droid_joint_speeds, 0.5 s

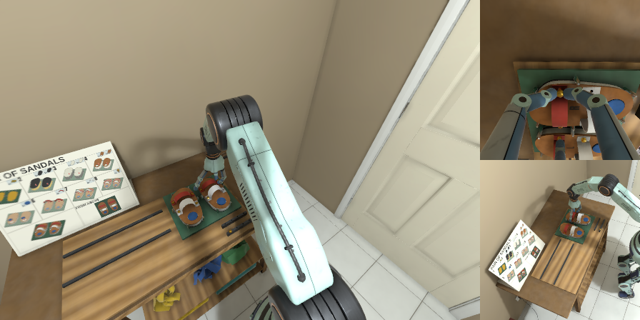R joints 30 45 81 5 47 -164, 496 -298 67, 0 0 -100, -66 75 0, 71, tips 0 -14 147, 12 7 147, -88 51 135. Torso joints 278. Base. Camera 23 142 737, 46 -61 -65, -80 -60 0

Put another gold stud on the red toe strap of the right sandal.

[0.00, 0.01, 0.00, 0.00, -0.01, 0.00, 0.52, 0.000, 0.000, 0.000, 0.000, 0.000, 0.000, 0.000, 0.000, 0.000, 0.000, 0.000, 0.000, 0.000]
